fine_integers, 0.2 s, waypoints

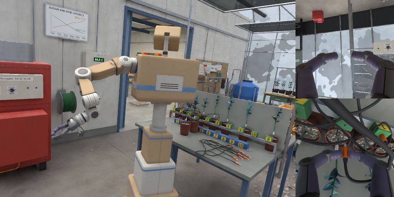R 521 -573 201, 29 -33 -90, 77 64 1, 7, tips 0 -11 130, 0 12 131. L -275 680 212, -18 84 -51, -98 -21 0, 25, tips 0 21 130, 0 -20 131. Base. Camera -1285 517 625, 94 -30 -18, -29 -95 9
52086,-57295,20083,11592,24512,-2558,676,0,-1104,13005,0,1232,13133,-27484,68013,21179,-17808,14411,10242,2476,0,2098,13038,0,-2039,13063,0,0,0

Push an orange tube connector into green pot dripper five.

51970,-57102,18154,11585,24450,-2498,0,0,396,11905,0,-1268,11333,-27474,68015,21180,-17812,14408,10234,2463,0,2112,13057,0,-2108,13052,0,-2,4
